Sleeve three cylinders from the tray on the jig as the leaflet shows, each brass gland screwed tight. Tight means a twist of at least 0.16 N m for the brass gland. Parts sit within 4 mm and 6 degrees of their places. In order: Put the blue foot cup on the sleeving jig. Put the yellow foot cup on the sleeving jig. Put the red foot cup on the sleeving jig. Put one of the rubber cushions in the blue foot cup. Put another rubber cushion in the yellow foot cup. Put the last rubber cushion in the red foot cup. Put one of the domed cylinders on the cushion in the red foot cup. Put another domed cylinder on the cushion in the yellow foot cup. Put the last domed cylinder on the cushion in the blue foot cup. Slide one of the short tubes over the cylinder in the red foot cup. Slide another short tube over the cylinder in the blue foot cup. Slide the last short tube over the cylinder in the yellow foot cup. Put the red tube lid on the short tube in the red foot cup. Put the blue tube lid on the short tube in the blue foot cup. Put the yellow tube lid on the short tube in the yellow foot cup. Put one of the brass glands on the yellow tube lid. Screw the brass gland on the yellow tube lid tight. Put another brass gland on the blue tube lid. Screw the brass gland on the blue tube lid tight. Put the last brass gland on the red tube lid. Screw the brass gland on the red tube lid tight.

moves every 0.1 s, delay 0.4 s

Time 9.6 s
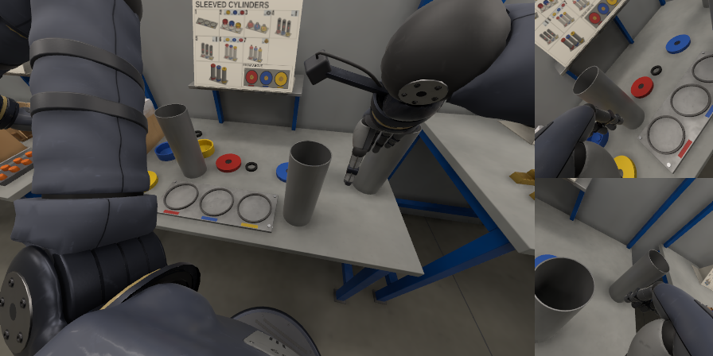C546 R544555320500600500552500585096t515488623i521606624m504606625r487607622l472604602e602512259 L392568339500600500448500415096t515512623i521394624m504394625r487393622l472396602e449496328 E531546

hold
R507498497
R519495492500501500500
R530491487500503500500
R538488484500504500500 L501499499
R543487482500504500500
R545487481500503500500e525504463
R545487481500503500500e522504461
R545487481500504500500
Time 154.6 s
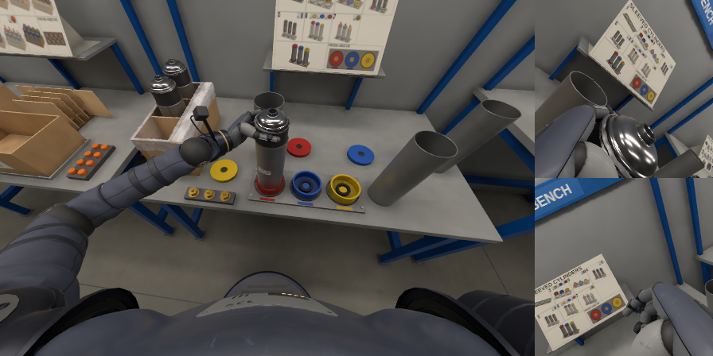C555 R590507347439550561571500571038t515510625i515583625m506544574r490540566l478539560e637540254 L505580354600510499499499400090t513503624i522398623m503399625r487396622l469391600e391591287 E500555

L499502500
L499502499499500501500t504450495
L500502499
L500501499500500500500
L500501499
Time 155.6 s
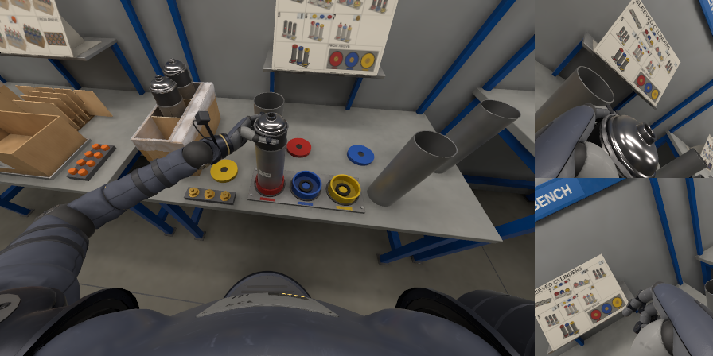C555 R590507347439550561571500571038t515510625i515583625m506544574r490540566l478539560e637541254 L505584356600509499499498400090t514503624i523398623m503399626r488396622l470392600e392592287 E500555

hold
L500499499t501459498i500526502m500511500r500503500
Lt500484501i500510502m500504500r500501500l501502501
L500499499500500500500t500501500i500499500m500499500r500499500l500499499
Lt500502501i500497500m500497500r500497500l499496497
Lt501502501i500496500m500496500r500496499l500497498
Lt501501501i500496500m500495500r500495498l501497498
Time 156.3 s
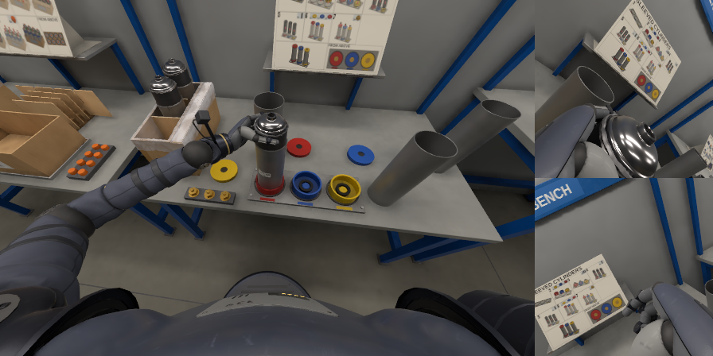C555 R590507347439550561571500571038t515510625i515583625m506544574r490540566l478539560e637540254 L505584355600509499499497400089t513503624i523398623m503399626r488397622l470392600e392592287 E500555

Lt503507498i500490497m500489495r500492495l502493494
Lt504516493i499485492m501482489r500483489l500487488
Lt506518490i499486492m501486491r500487491l499489490
Lt504515490i499494496m501494496l499495495
Lt498506494i500502500m500502501r500499500l501502502
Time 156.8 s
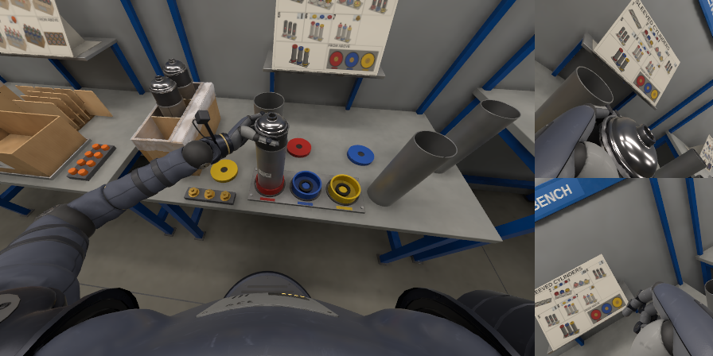C555 R590507347439550562571500571038t515510625i515583625m506544574r490540566l478539560e637541254 L505584356600509499499497400096t512511623i522391622m503394626r488392621l470389598e392592287 E500555

Lt498499500i500504502m500503502r500503503l501505505
Lt498496503l501505505
Lt500496503i500501501
hold
Lt500498501
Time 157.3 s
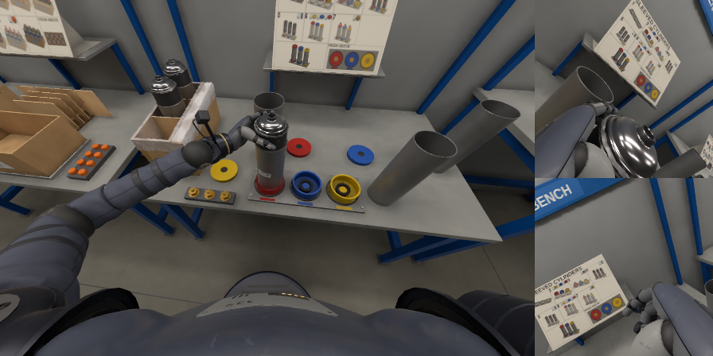C555 R590507347439550561571500571038t515510625i515583625m506544574r490540566l478539560e637541254 L505584356600509499499497400096t517531612i521379615m504380617r487378611l471380589e392592287 E500555

L499499500
L495491500501500500500
L490481500503500500500
L490470500
L494460499
L497453499
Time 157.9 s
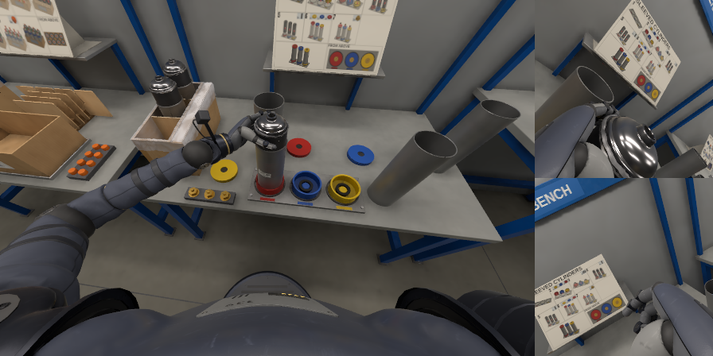C555 R590507347439550561571500571038t515510625i515583625m506544574r490540566l478539560e637541254 L504583356600509499499497400096t515525616i521382617m504382618r488381614l472384594e391591287 E500555

L497450501e495472513
L484461509500495500500e491477504
L468477517501490500500e487487492
L459487522501488500500e485493486
L455492524500487500500e486494485
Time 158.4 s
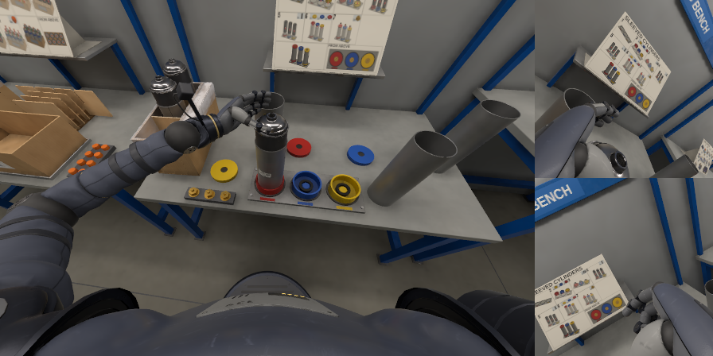C555 R590507347439550562571500571038t515510625i515583625m506544574r490540566l478539560e637541254 L501566355600509500500500400096t515524616i521382617m504382618r488381614l472384594e387582290 E500555

L455494524500487500500e487495485
L456496524500487499500e489497486
L455498524500487500500
L454499523500487500500
L454501523500487500500
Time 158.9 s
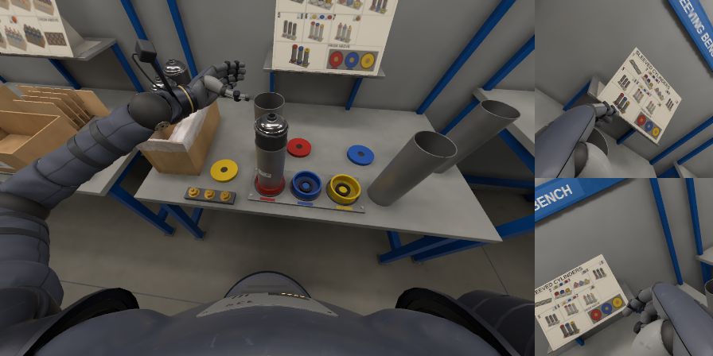C555 R590507347439550561571500571038t515510625i515583625m506544574r490540566l478539560e637541254 L481552367598510519520500402096t515524616i521382617m504382618r488381614l472384594e379573285 E500555

L455503522500487500500
L455504522500487500500
L455505523500486500500e497501494
L455506523500486500500e499502497
L456507523500487500500
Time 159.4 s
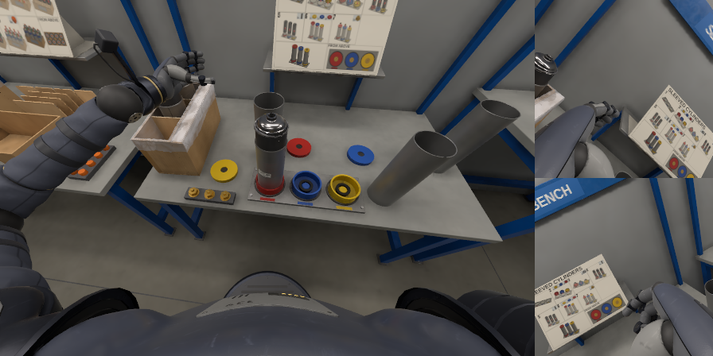C555 R590507347439550561571500571038t515510625i515583625m506544574r490540566l478539560e637541254 L456552381590510543543500410096t515524616i521382617m504382618r488381614l472384594e375573279 E500555

L457509524500487500500
L458510526500487500500
L459512527499487500500
L460513527500486500500
L462514527500486500500e513511513
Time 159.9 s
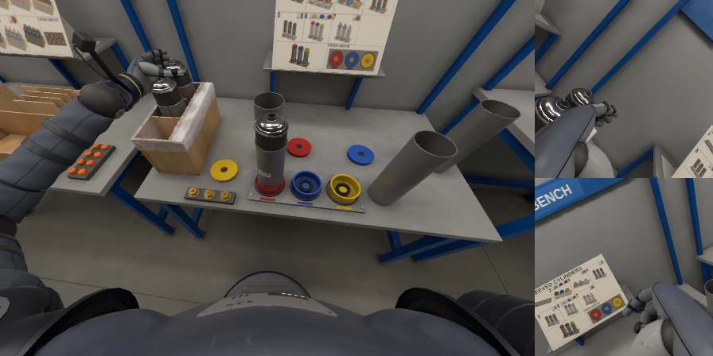C555 R590506347439550562571500571038t515510625i515583625m506544574r490540566l478539560e637540254 L430555395576510564564500423096t515524616i521382617m504382618r488381614l472384594e375575277 E500555

L465515527500488499500
L472513522500490500500
L479511516500491500500
L488506509
L497502503500498500500
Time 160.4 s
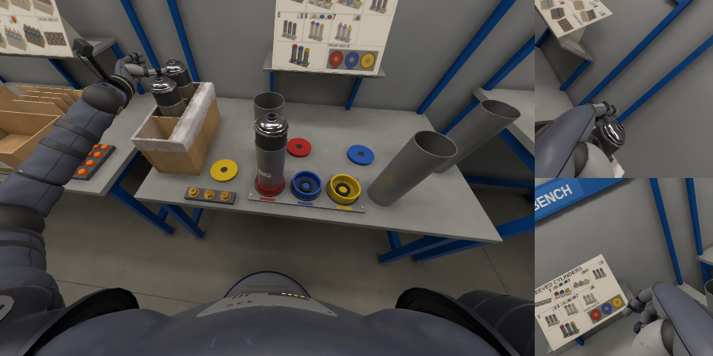C555 R590506347439550562571500571038t515510625i515583625m506544574r490540566l478539560e637540254 L407562410558510581581500441096t515524616i521382617m504382618r488381614l472384594e381580283 E500555

L500499500
hold
hold
hold
L500501501
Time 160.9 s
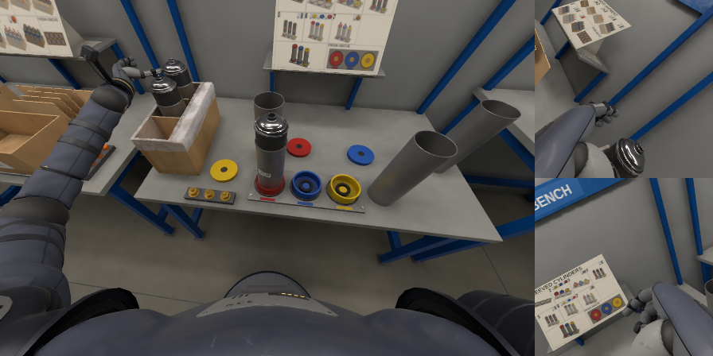C555 R590506347439550562571500571038t515510625i515583625m506544574r490540566l478539560e637540254 L399566417550510586586500450096t515524616i521382617m504382618r488381614l472384594e384582286 E500555

hold
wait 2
L501513500t500501499i500499499m500499499r500499499l500499499
L502526501
L503534503
L503535505e513516501
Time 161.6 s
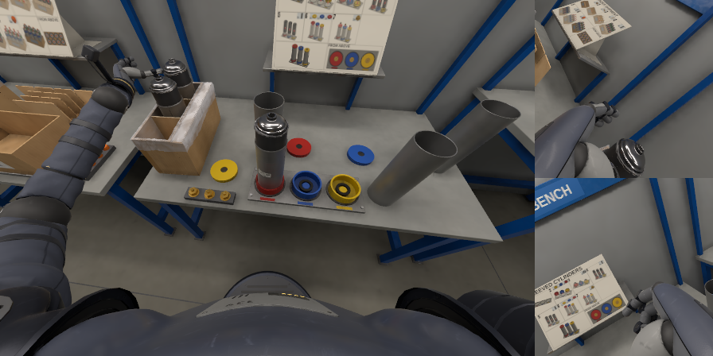C555 R590506347439550561571500571038t515510625i515583625m506544574r490540566l478539560e637540254 L399567417550510586587500450096t515524616i521382617m504382618r488381614l472384594e385583287 E500555

L505532508
L507527510
L507522511
L506516510
L504508506
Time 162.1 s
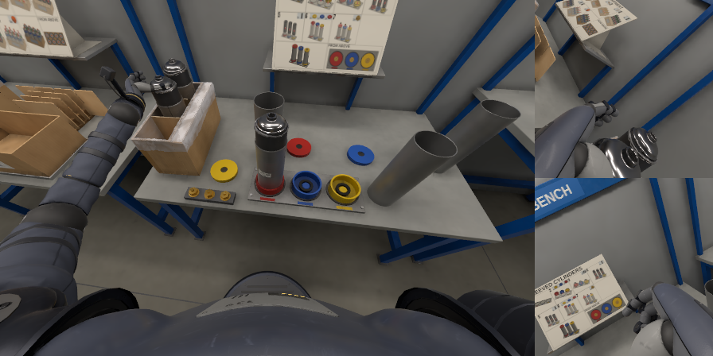C555 R590507347439550561571500571038t515510625i515583625m506544574r490540566l478539560e637541254 L400582418550510586587500450096t515525615i521381616m504381617r487380613l471384593e391591287 E500555

hold
hold
hold
hold
Lt504502501i500506504m500510505r500511506l499507506
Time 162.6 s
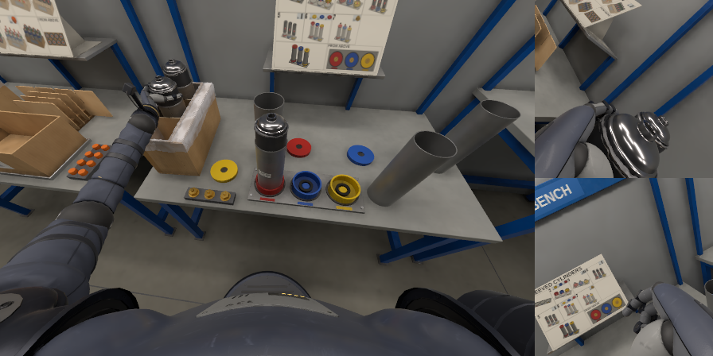C555 R590507347439550561571500571038t515510625i515583625m506544574r490540566l478539560e637541254 L403591423550510586586500450096t515525615i521381616m504381617r487380613l471384593e398595290 E500555

Lt505492506i500517506m500515504
Lt504483508i501517506m499514504r500511506l499507506
Lt497479507i501517505m499513503r500509504l500504503
Lt495471506i499507503m500511503
Lt491469505i499513503m500511503
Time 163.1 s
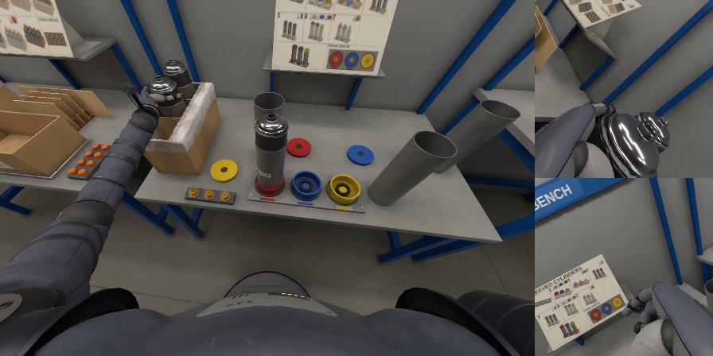C555 R590507347439550561571500571038t515510625i515583625m506544574r490540566l478539560e637541254 L403591423550510586587500450096t518525617i521387620m504389621r488388618l471389597e398595290 E500555

Lt492472503i499518502m500512502l500502501
Li500521503m500513502
Li500519502r500502500l501503502
Lt496474502r500503500l501501501
Lt495473503r500503499l501503502
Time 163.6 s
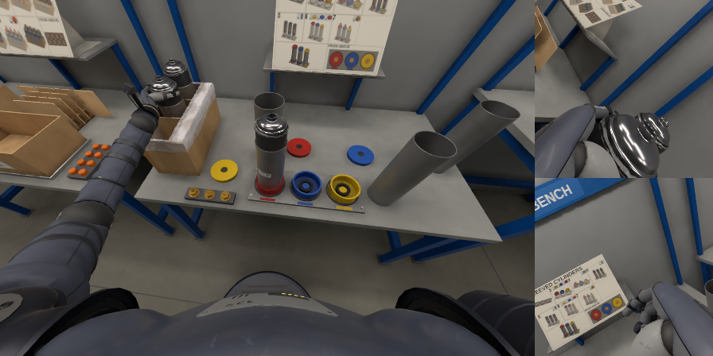C555 R590507347439550562571500571038t515510625i515583625m506544574r490540566l478539560e637541254 L403591423550510586587500450094t513506624i521397622m503398624r487396622l470392600e398595290 E500555

Li500516503r500503499l501503502
Lt501486502i500514503m501502500r500502500
Lt504472503i500522503m501507500r500505501
Lt504455500i499532502m501512500r500508502
Lt503450498i499534501m501514500r500508502l501503502
Lt501451498
Lt500453498i499534501
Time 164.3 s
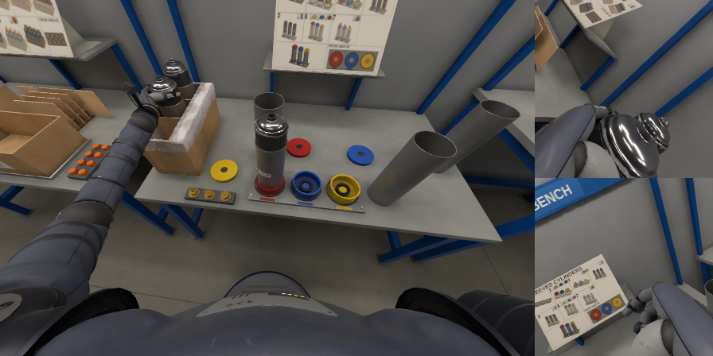C555 R590507347439550562571500571038t515510625i515583625m506544574r490540566l478539560e637541254 L403591423550510586587500450096t512509624i521398622m503399625r487397620l471393601e397595291 E500555

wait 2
L500498500
L500497500
L500494500500500499500t499453497r501507501
L500492500
L500489500
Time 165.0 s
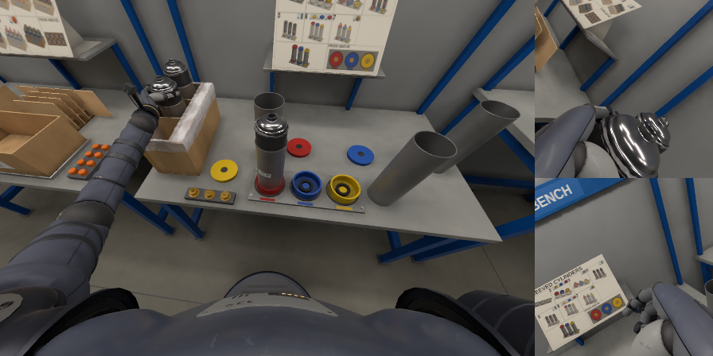C555 R590507347439550562571500571038t515510625i515583625m506544574r490540566l478539560e637541254 L403591423549510586587500450090t514505624i522399623m504400625r488399621l472394601e398595290 E500555

L501486499
L501483499
L501480498t506454499m501513500r501507501
L501475497
L501472497
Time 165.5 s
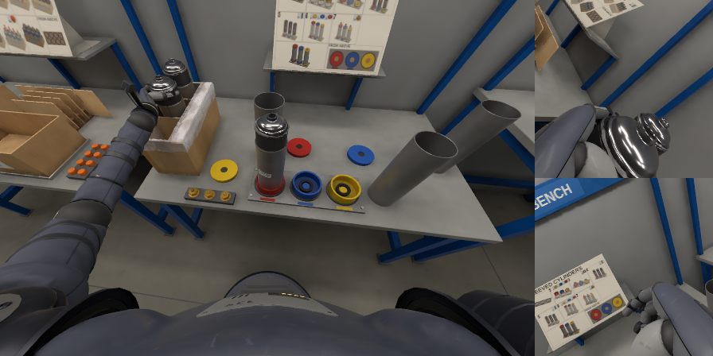C555 R590507347439550561571500571038t515510625i515583625m506544574r490540566l478539560e637540253 L403590423549511586587499451088t510504623i521401623m503401625r488399622l471394601e397594290 E500555

L500464498e486480503
L501455498t507451499i500531501e485474505
L500445498e486470506
L501441497e488469507
L501439497e491469508
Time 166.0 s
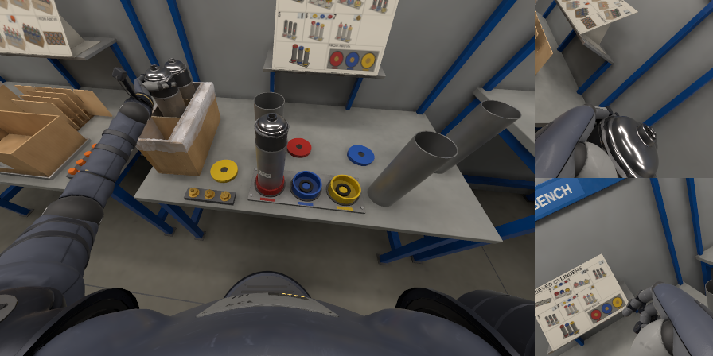C555 R590507347439550561571500571038t515510625i515583625m506544574r490540566l478539560e637540254 L403578423550510586587499450090t509506623i520401623m503401625r488399622l471393601e393588291 E500555

L501439497t508451498m501512500r500506501l500502501e494469509
L500439497e496469508
L501439497e499469509
L506439495500501501500e502471510
L512441491e503473509
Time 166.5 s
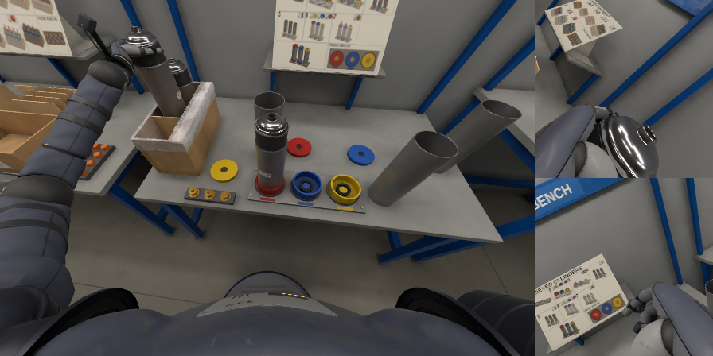C555 R590507347439550561571500571038t515510625i515583625m506544574r490540566l478539560e637540254 L403549423549510586587499450090t510506623i520401623m503401625r487399622l471393601e388572295 E500555

L523449485500502500500e502480505
L534458479500503500500e503488504
L543469475500504500500t504451498r501506501e502494502
L546475474501504500500e502495502
L546479474500504500500e504495504
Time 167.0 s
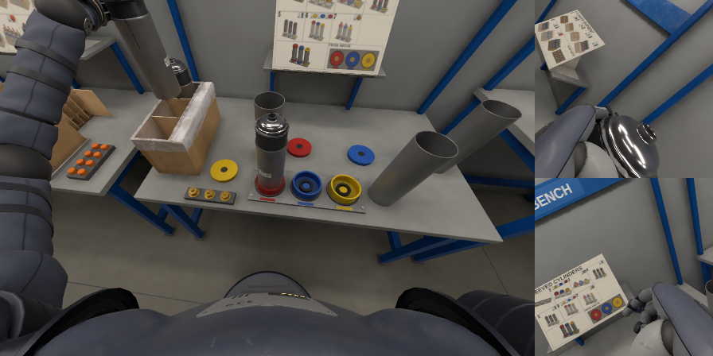C555 R590507347439550561571500571038t515510625i515583625m506544574r490540566l478539560e637540254 L406523421550511586586499449090t513505624i520401623m503401625r487399622l470394601e388560299 E500555

L546478473500504501500e506493506
L547478473500504501500e509494508
L546478473500503500500e513492511
L546478473500503500500e513489511
L545480474500504500500e514490511
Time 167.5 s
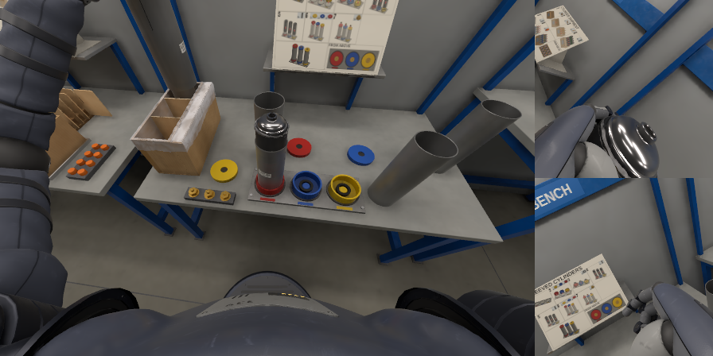C555 R590506347439550561571500571038t515510625i515583625m506544574r490540566l478539560e637540254 L432509407557511581582499443090t512506624i520401623m503401625r487399622l470394601e390555302 E500555

L540481477500504500500e515491511
L535482479500503501500t503451498i501531501m500512500e514488510
L529486482500502501500e513490509
L523488485500502501500e511494507
L512492491e505496503
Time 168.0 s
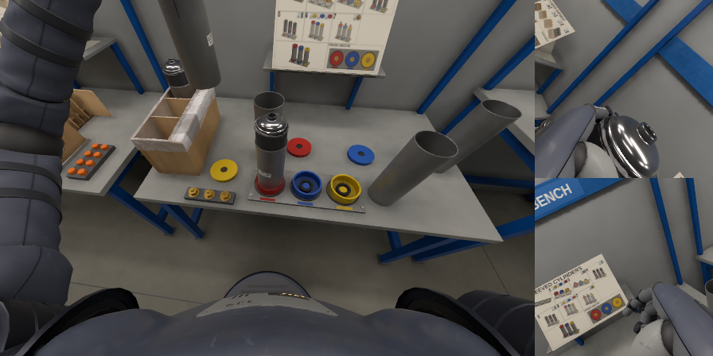C555 R590507347439550561571500571038t515510625i515583625m506544574r490540566l478539560e637540254 L457500394562510578578499438090t513506624i520401623m503401625r487399622l470394601e398551308 E500555

L504495496e500496500
L499497498500500500500
hold
B500500499
B502500491
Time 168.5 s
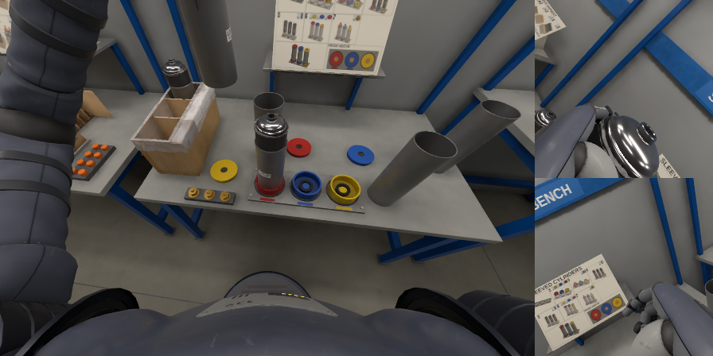C555 R590507347439550561571500571038t515510625i515583625m506544574r490540566l478539560e637540254 L467497388564510576576499436090t512506624i520401623m502401625r487399622l470394601e403548311 E500555

B507500476
R502500498 L503496498 B511500459
R504501499 L506497501 B514499446
L506497500 B517499437
B518499435
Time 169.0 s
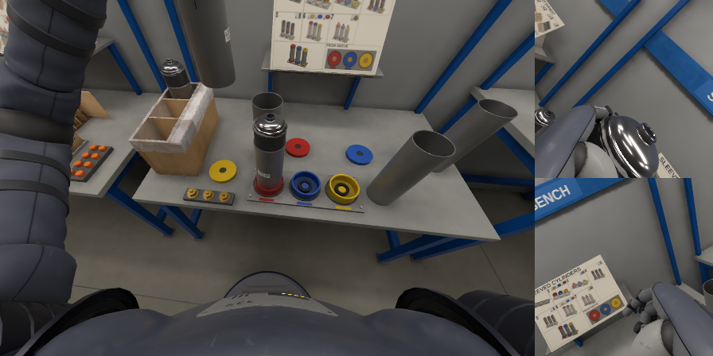C555 R590506347439550562571500571038t515510625i515583625m506544574r490540566l478539560e638541254 L466496388564510576577499436090t511505623i520401623m502401625r487399622l471393601e403548312 E500555

B517499437
B515499444
B512499455
B508500470
L498496496 B504500486
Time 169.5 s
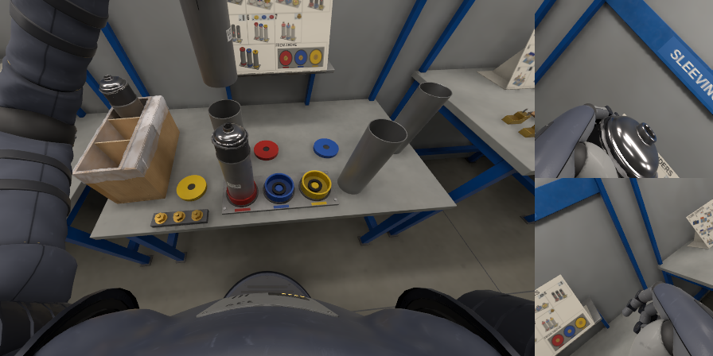C555 R590507346439550561571500571038t515510625i515583625m506544574r490540566l478539560e637541253 L467496389564510576576499435090t511505623i520401623m502401625r487399622l470393601e403547311 E500555

R497498497 L496496495
hold
hold
hold
hold
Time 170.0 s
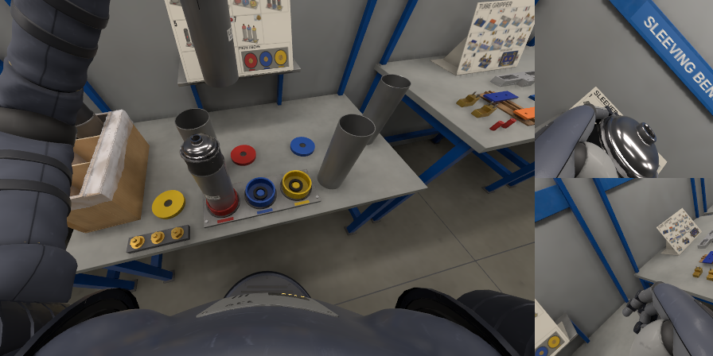C555 R590507347439550561571500571038t515510625i515583625m506544574r490540566l478539560e637541253 L467496389564510576577499436090t511505623i520401623m502401625r487399622l470393601e403548311 E500555

L505492497t506450498i502531501m501513500r500506501l500501501
L509489495500501501500
L517503492501502501500
L525522491500502501500
L530535491499502500500e506521503
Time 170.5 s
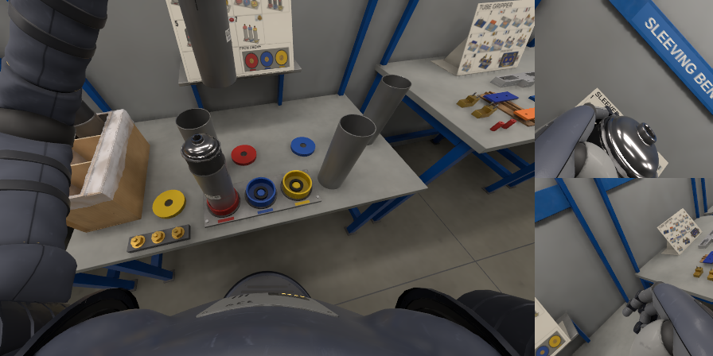C555 R590507347439550561571500571038t515510625i515583625m506544574r490540566l478539560e637540254 L467496388564510576576499436090t510505623i520401623m502401625r487399622l471393601e403547311 E500555

L530537489500503500500e506522502
L527539484500505501500e502525499
L524538478500507501500t508450498i501530501e496526495
L520537472500509500500e491526491
L517537469499510500500e489525489
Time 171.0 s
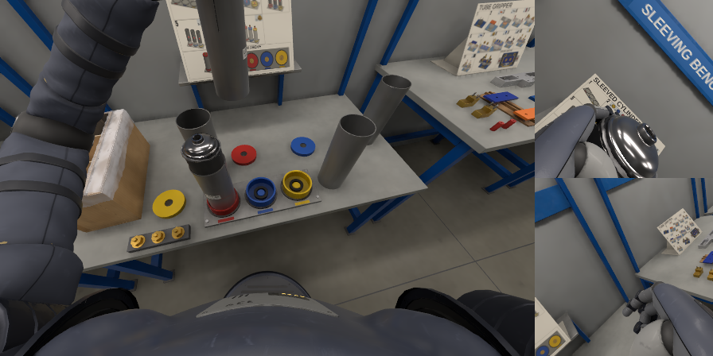C555 R590507347439550561571500571038t515510625i515583625m506544574r490540566l478539560e637540254 L479507385567510574574500433090t510505623i521400623m503400625r487399622l471393600e407552313 E500555

L515536467499511501500e485525486
L514535465500513501500e484524483
L512533464500513501500e481522481
L512533463500513501500e484521480
L516534465500511501500e490523483
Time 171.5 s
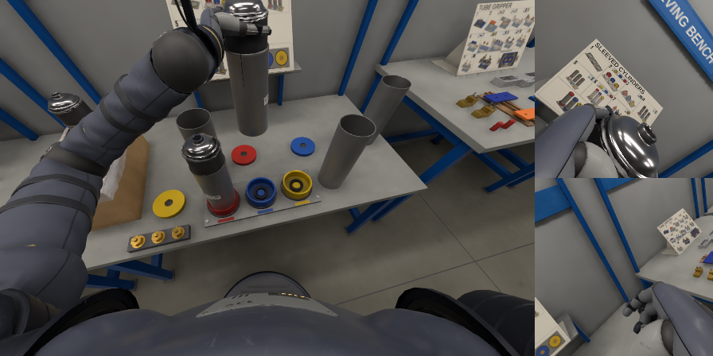C555 R590507347439550561571500571038t515510625i515583625m506544574r490540566l478539560e637540254 L491530372578510562563500422090t511505624i521400623m503400625r487399622l471393600e405567310 E500555

L521535469500509501500e500523488
L528534476t509450497l499501501e515527495
L535533483500500500500e531530502
L541528494500494500500e549530509
L544522504500488501500t507453498r500507501l499502501e562527512
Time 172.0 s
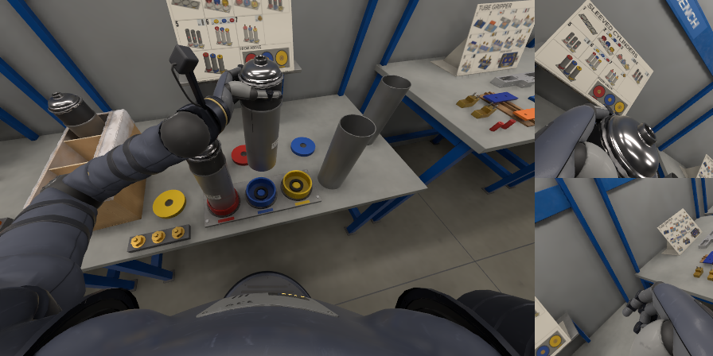C555 R590507347439550561571500571038t515510625i515583625m506544574r490540566l478539560e637540254 L500551353590510543544500410090t511505624i521400623m503400625r487399622l471393600e398581300 E500555

L542516509500486501500e564519511
L537513509500487500500e555512507
L529510507500489500500e544508503
L521508505500492501500t505450497i501530501e533505501
L510503502500496501500e517502501
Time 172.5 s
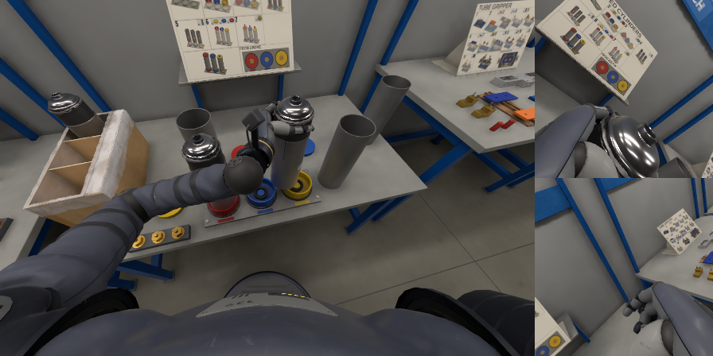C555 R590507347439550561571500571038t515510625i515583625m506544574r490540566l478539560e637541254 L521569349585511552552500415089t512504624i521401623m503401625r487399622l470393601e418598300 E500555

L502498499e505499501
Lt504450497l501500500e500498501
hold
hold
hold
